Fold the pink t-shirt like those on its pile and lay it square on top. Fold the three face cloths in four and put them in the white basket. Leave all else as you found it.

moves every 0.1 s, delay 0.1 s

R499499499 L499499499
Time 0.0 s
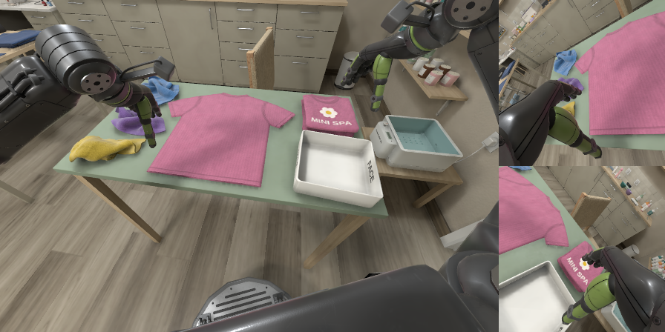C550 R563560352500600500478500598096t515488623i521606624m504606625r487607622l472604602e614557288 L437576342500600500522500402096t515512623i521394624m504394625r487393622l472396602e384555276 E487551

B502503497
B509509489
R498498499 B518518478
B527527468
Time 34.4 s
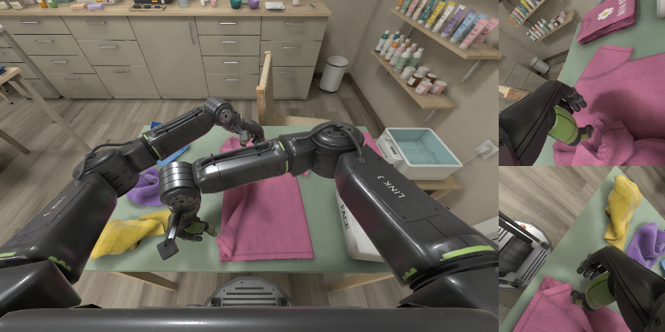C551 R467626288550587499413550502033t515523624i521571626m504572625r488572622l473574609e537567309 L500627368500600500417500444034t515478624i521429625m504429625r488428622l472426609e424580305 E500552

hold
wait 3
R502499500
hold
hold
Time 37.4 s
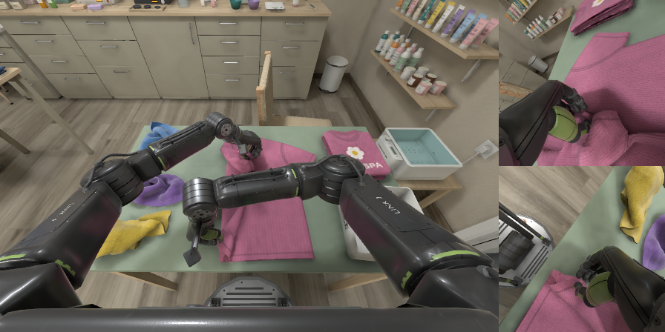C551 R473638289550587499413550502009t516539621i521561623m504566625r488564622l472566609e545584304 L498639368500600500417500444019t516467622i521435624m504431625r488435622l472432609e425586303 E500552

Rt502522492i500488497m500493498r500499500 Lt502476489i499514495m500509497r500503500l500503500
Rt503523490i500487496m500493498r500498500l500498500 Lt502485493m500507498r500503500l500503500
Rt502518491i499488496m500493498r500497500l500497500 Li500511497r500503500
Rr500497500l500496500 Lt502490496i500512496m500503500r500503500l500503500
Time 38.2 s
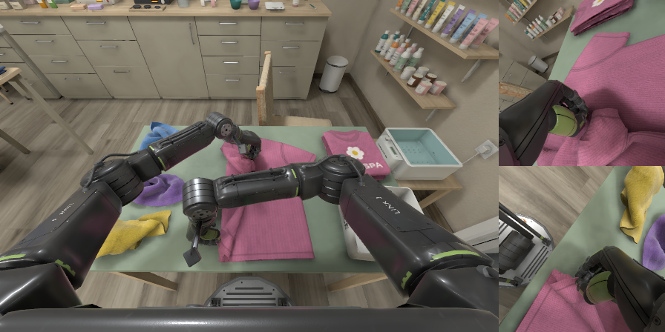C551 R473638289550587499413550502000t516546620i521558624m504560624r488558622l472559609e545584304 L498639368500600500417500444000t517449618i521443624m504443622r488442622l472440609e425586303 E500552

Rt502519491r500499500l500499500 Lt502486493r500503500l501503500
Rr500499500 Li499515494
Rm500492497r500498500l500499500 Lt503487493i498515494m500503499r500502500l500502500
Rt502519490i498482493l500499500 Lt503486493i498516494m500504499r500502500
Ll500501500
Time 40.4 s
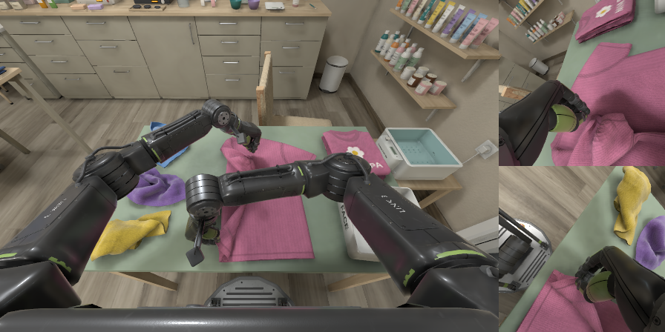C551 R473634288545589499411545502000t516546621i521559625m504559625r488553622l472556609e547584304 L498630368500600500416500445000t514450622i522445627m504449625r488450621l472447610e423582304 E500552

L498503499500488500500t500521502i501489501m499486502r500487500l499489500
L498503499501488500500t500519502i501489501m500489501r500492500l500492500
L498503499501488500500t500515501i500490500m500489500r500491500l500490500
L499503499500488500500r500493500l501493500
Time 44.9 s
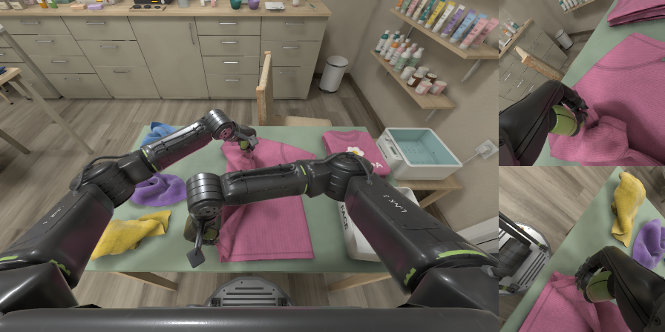C551 R473631287542591499409542501000t516546621i521559625m504559625r488553622l472556609e548583304 L496630369505600500444503417000t516453621i521440625m504444624r488447622l472445610e419585302 E500552

R500494496500500503500 L496474501500501495500
R501494496500500502500 L494473501500501494500
R501495496500500502500 L491473501500501494500
R500495496500500503500 L488473502500501494500
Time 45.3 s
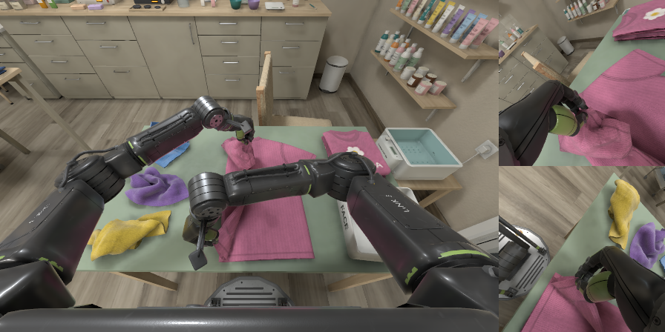C551 R473629286539592499408539502000t516546621i521559625m504559625r488553622l472556609e549583304 L494619369513599500443507418000t516453621i521440625m504444624r488447622l472445610e415582302 E500552

R500495495500500503500 L487475502500501494500
R500496494500500503500 L485478501500502493500
R500496494i499480492l501499500 L484482500501502493500
R499495494500500502500 L483486500501501493500
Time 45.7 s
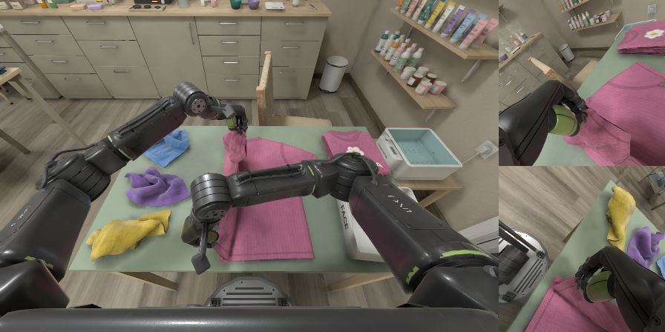C551 R472628284535594499406535502000t516546621i521559625m504559625r488553622l472556609e551584304 L488609370523597499443513419000t516453620i521440625m504444624r488447622l472445610e409579300 E500552

R498494493 L481489500500501492500
R498494492500500502500t503522489m500491496 L478490499500502491500
R497494492 L475492499501502491500
R497494492500500501500 L474493499501502491500
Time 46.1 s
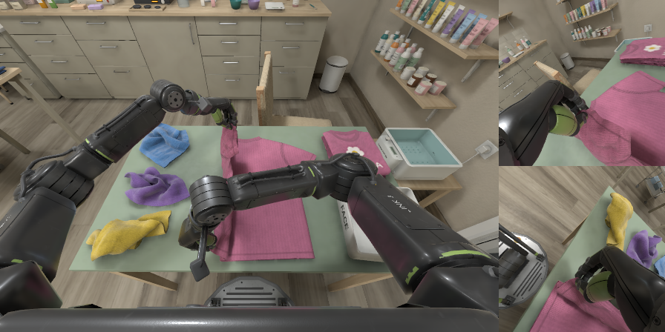C551 R471626281533594499406533502000t516546621i521559626m504559625r488553622l473555609e550584304 L480604371534594499443520420000t515453620i521440625m504444624r488447622l472445610e402580296 E500552

R496496493500500501500m501490496 L474495499500502491500
R495497494 L475497499501502491500e487503488
R494499495t503522488i499479492 L475500499501502493500
R493500496500499500500r500499500l500499500 L474502499500501495500
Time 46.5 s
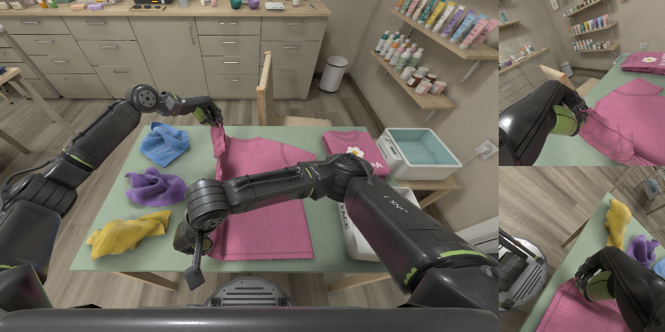C551 R469624279531595499405532501000t516546621i521559626m503559625r488553622l473555609e548584304 L470602371545589499444528422000t515453620i521440625m504444624r488447622l472445610e395582290 E500552

R492501497500499499500 L474503499500501495500
R491502497500499499500t502523488 L474505498501501495500
R491502498500499499500i497479491m501490496 L477505498501501496500
R492502498500499499500 L481505498500501497500
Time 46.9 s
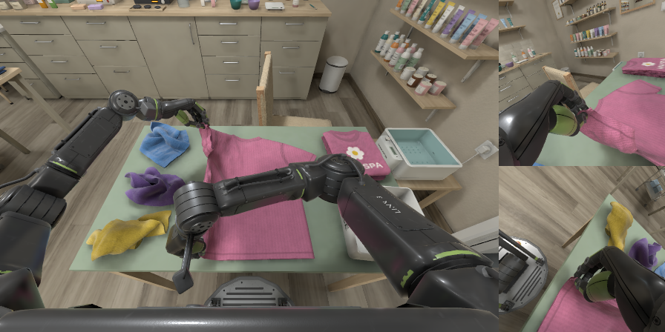C551 R466625278533595499405533501000t517546621i523559626m504559625r488552622l473554609e543584304 L458603371553585499445534424000t515452620i521440625m504444624r488447622l472445610e391585285 E500552

R495502499500499499500 L486504499500501498500
R497501499r500499500 L491503499
R499500499t502524487 L496502499500500499500
Ri498478491l500499500 L499499499
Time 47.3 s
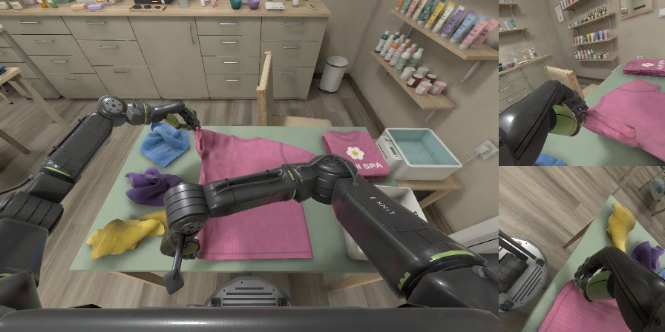C551 R462626278534594500406534499000t517546621i522559626m504559626r488552622l473554609e540584303 L450606371557582499445536424000t515452620i521440625m504444624r488447622l472445610e390586283 E500552

hold
hold
Rt502518490i492488495m500491496r500499500
Rl500499500
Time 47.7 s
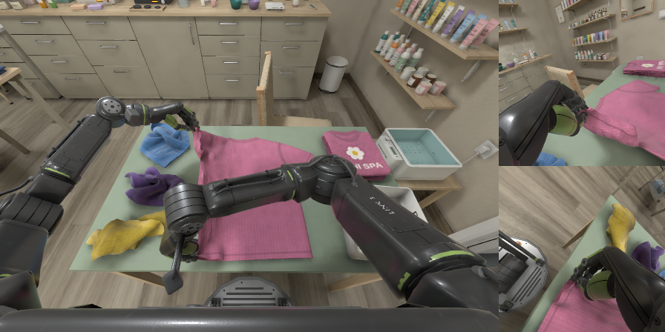C551 R462626278534594500406534499000t516552619i527550624m504557625r488551622l473553609e540584303 L450606371557582499446537424000t515452620i521440625m504444624r488447622l472445610e390586283 E500552

Rt503518490i493488494
Ri496485493r500499499 L502498499
Rm502489495
hold
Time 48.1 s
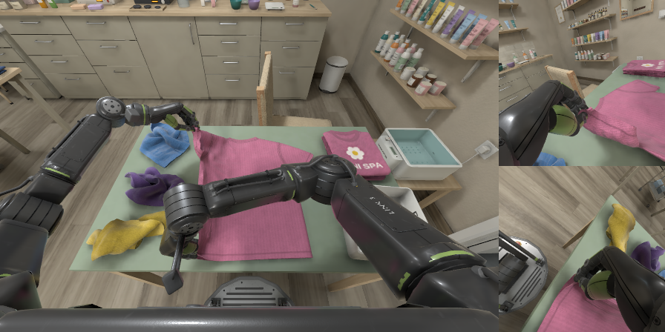C551 R462626278534594500406534499000t514553619i522552625m502558626r488550622l473552609e540584303 L450606371557582499446537424000t515452620i521440625m504444624r488447622l472445610e390586283 E500552

Rr500499500 L501499499
Rl500499500
hold
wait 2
R502498499500500501500 L504497499500500501500
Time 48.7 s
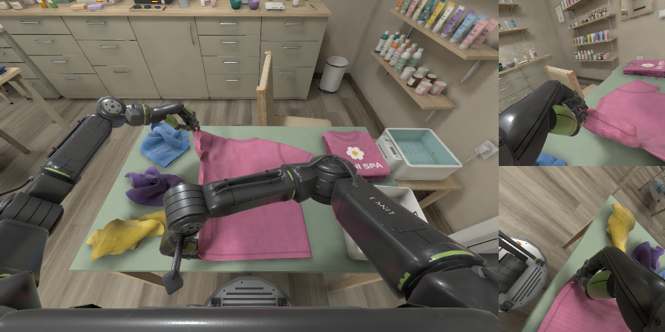C551 R462626278534594500406534499000t514553619i522549624m503558626r488550622l473551609e540584303 L450606371557582499446537424000t515452620i521440625m504444624r488447622l472445610e390586283 E500552

R504498499500501503500 L508495499500500502500
R507497500500502505500 L512493500500500503500
R509497500500503507500 L515493500500499504500
R510496500501504509500 L519494499500499506500
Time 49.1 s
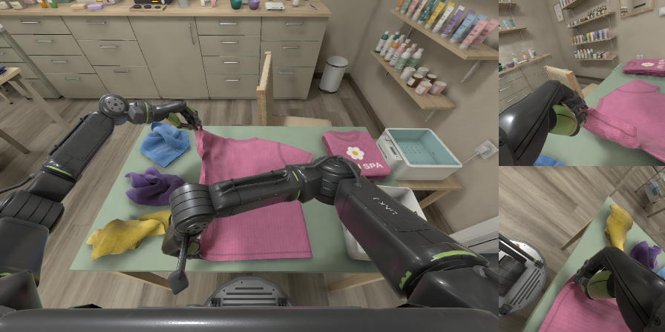C551 R463626278530595499405530500000t514553619i522549624m503558626r488550622l473551609e543585303 L453605371555583499445535424000t515452620i521440625m504444624r488447622l472445610e391585284 E500552

R512496499501505510500 L522493499500499506500
R513497499501505510500 L524494500500499506500
R513498500501505510500 L525496500500499507500
R513499500501506510500 L526498500500499507500e509492513
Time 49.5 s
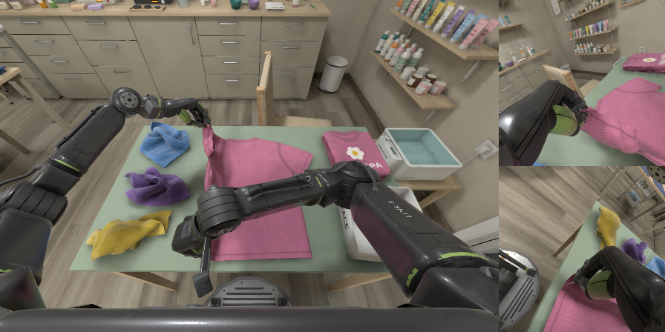C551 R467625278518598499402518506000t514553619i522549624m503558626r488550622l473551609e554588302 L460603371549587499444531423000t515452620i521440625m504444624r488447622l472445610e393583287 E500552

R514500499500507509500 L527500500499498507500e510492513
R514502499500508509500 L529502500499498507500
R514502500500508509500 L529504500500498507500
R515503499500509509500 L530506500500498508500
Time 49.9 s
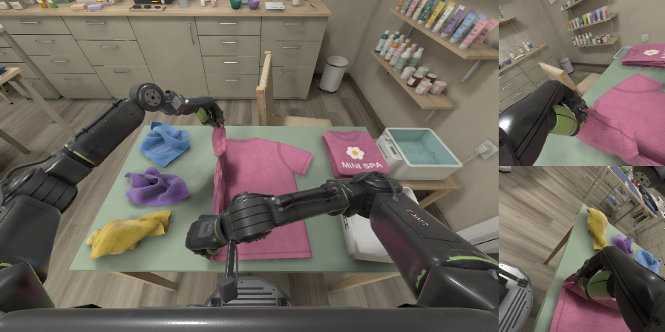C551 R472624278503600499401503516000t514553619i522549624m503558626r488550622l473551609e567593297 L471603372539592499443524422000t515453620i521441625m504444624r488447622l472445610e397580293 E500552

R515504499500509508500 L529508500500498508500
R513504499500509508500 L527508500500498508500
R512504499500508508500 L525510500500498507500
R511505499499508508500t505517490 L524511500500498507500
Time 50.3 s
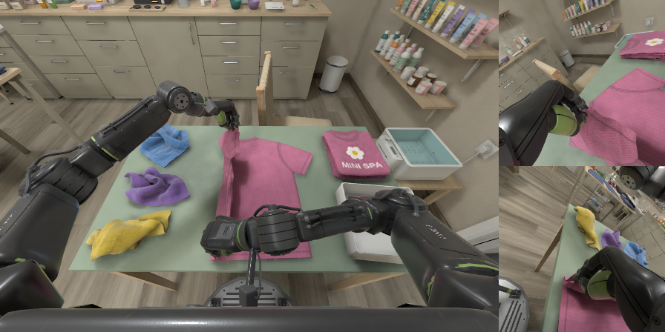C551 R477626279490599499405491529000t514553619i522549624m503558626r488550622l473551609e579599288 L482607372529596500443517420000t515453620i521441625m504444624r488447622l472445610e405579299 E500552

R510506499498508508500 L522514500500498508500
R510508499498507507500 L521516500500498508500
R509508499499507507500 L520518499500497508500
R507507499499507508500 L518518500500497507500
